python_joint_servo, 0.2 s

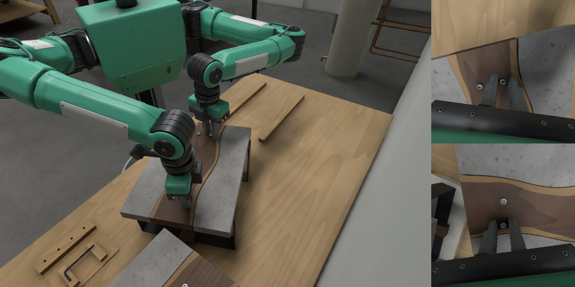R joints 113 20 -123 74 -61 74 168, 703 -137 939, 0 0 -100, -82 57 0, 19. L joints 88 23 -80 104 -90 99 -168, 533 32 938, 0 0 -100, 93 37 0, 19. Torso joints 539. Base. Camera 1068 -246 1471, -63 34 -69, 52 85 -5
right.servo_j([1.980, 0.344, -2.153, 1.283, -1.063, 1.297, 2.931])
right.gripper.move(0.019)
left.servo_j([1.535, 0.403, -1.397, 1.808, -1.573, 1.732, -2.934])
left.gripper.move(0.019)
torso.move(0.539)
base.move(0.000, 0.000, 0.000)

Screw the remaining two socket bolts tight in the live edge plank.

right.servo_j([2.010, 0.350, -2.138, 1.286, -1.050, 1.332, 2.913])
right.gripper.move(0.024)
left.servo_j([1.564, 0.404, -1.375, 1.807, -1.539, 1.758, -2.922])
left.gripper.move(0.024)
